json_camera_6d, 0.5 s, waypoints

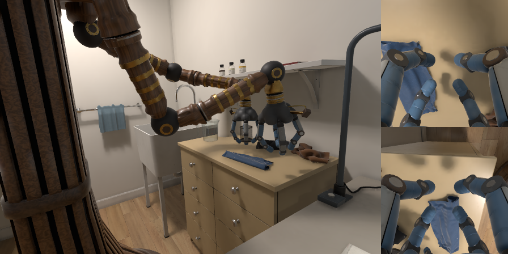R 348 77 742, 22 94 26, -94 14 30, 50, tips 0 -35 179, 35 0 179, 0 35 179, -35 0 179. L 298 70 1028, 7 98 18, 26 -19 95, 50, tips 0 35 179, 34 0 179, 0 -34 179, -35 0 179. Base. Camera 494, -7 -98 -18
{"right": {"position": [0.348, 0.077, 0.742], "rotation": [-0.243, 0.310, -0.919, -0.944, 0.140, 0.297], "gripper": 0.050, "thumb": [0.000, -0.035, 0.179], "index": [0.035, 0.000, 0.179], "middle": [0.000, 0.035, 0.179], "ring": [-0.035, 0.000, 0.179]}, "left": {"position": [0.298, 0.070, 1.028], "rotation": [-0.962, 0.020, 0.273, 0.264, -0.193, 0.945], "gripper": 0.050, "thumb": [0.000, 0.035, 0.179], "index": [0.034, 0.000, 0.179], "middle": [0.000, -0.034, 0.179], "ring": [-0.035, 0.000, 0.179]}, "base": [0.000, 0.000, 0.000]}

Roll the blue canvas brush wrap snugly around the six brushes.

{"right": {"position": [0.348, 0.077, 0.742], "rotation": [-0.244, 0.310, -0.919, -0.945, 0.139, 0.297], "gripper": 0.050, "thumb": [0.000, -0.035, 0.179], "index": [0.035, 0.000, 0.179], "middle": [0.000, 0.034, 0.179], "ring": [-0.036, 0.000, 0.179]}, "left": {"position": [0.292, 0.070, 1.013], "rotation": [-0.962, 0.027, 0.273, 0.263, -0.200, 0.944], "gripper": 0.084, "thumb": [0.000, 0.054, 0.179], "index": [0.054, 0.000, 0.179], "middle": [0.000, -0.054, 0.179], "ring": [-0.053, 0.000, 0.179]}, "base": [0.001, 0.000, 0.000]}
